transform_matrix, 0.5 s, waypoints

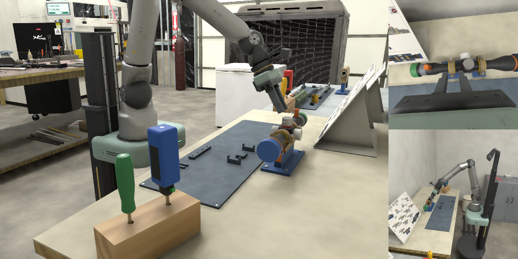R 546 91 154, 49 0 -87, -1 -100 0, 27. Base. Camera 785 -859 378, -48 82 -30, 87 50 -2
matrix: 0.873 -0.006 0.487 0.546 -0.006 -1.000 -0.001 0.091 0.487 -0.002 -0.873 0.154; gripper: 0.027
base: 0.000 0.000 0.000

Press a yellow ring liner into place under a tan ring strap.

matrix: 0.822 -0.009 0.569 0.510 -0.008 -1.000 -0.005 0.049 0.569 -0.001 -0.822 0.184; gripper: 0.110
